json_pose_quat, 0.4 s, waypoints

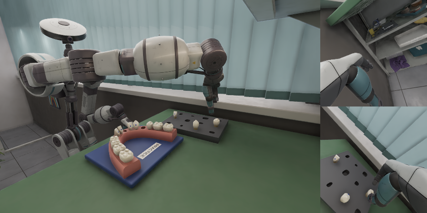R 927 -95 1207, 12 -1 -99, 5 100 -1, 17, tips 21 32 154, 23 85 155, 9 54 93. L 354 126 846, 0 0 -100, -100 0 0, 119, tips 21 14 152, 30 -130 154, 6 -130 154. Base. Camera 933 -763 1423, -33 89 -30, 94 34 -4
{"right": {"position": [0.927, -0.095, 1.207], "rotation": [0.060, 0.025, 0.998, -0.005], "gripper": 0.017, "thumb": [0.021, 0.032, 0.154], "index": [0.023, 0.085, 0.155], "middle": [0.009, 0.054, 0.093]}, "left": {"position": [0.354, 0.126, 0.846], "rotation": [0.001, -0.707, 0.707, 0.001], "gripper": 0.119, "thumb": [0.021, 0.014, 0.152], "index": [0.030, -0.130, 0.154], "middle": [0.006, -0.130, 0.154]}, "base": [0.000, 0.000, 0.000]}

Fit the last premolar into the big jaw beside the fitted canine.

{"right": {"position": [0.949, -0.084, 1.194], "rotation": [0.068, 0.084, 0.994, -0.010]}, "left": {"position": [0.353, 0.126, 0.846], "rotation": [0.000, -0.707, 0.707, 0.000]}}
